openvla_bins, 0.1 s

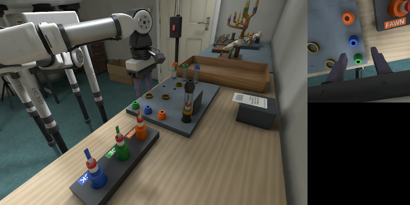R -36 -47 545, 4 85 53, -54 46 -70, 50. Camera 387, -4 -84 -54

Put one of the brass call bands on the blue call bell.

130 124 146 128 128 128 115
